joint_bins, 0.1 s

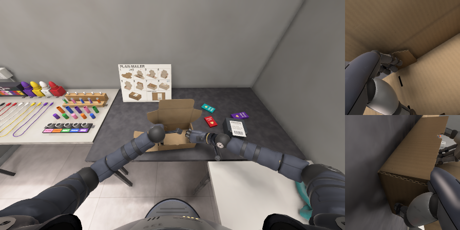R joints 37 49 -73 98 61 -13 -74, 531 -126 29, 76 10 -64, -15 99 -1, 4, tips 16 39 122, 19 58 125, 3 58 124, -13 57 120, -27 55 108. L joints 29 20 -55 106 2 -89 64, 498 67 61, 0 0 -100, -99 -14 0, 96, tips 16 9 124, 21 -106 124, 4 -101 126, -12 -102 121, -28 -101 104. Torso joints 811. Base. Head 0 48. Camera 126 0 671, 67 0 -74, 0 -100 0

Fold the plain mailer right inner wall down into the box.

128 128 128 128 128 128 128 0 128 128 128 128 128 128 128 128 128 128 128 128 128 128 128 128 127 128 127 128 128 128 255 129 128 128 127 131 130 128 128 128 128 128 128 128 128 128 128 128 128 128 128 128
